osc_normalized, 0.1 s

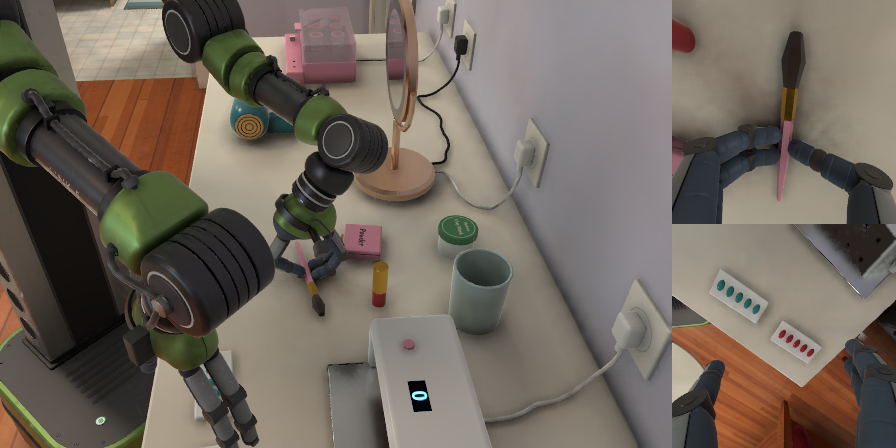R 676 -197 125, 0 0 -100, 100 0 0, 126, tips 0 -75 146, 12 74 147, -12 74 147. L 552 110 1, 0 1 -100, -57 -82 -1, 6, tips 0 12 129, 12 -11 131, -12 -11 131. Camera 1036 -391 663, -50 59 -63, 76 65 0

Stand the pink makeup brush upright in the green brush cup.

[0.000, 0.000, 0.000, 0.000, 0.000, 0.000, -1.00, 0.000, 0.000, 0.000, 0.000, 0.000, 0.000, 0.000, 0.000, 0.000, 0.000, 0.000, 0.000, 0.000, 0.000, 0.000, 0.99, 0.000, -0.007, 0.001, 0.000, 0.006, -0.001, 0.000, 0.000, 0.000]
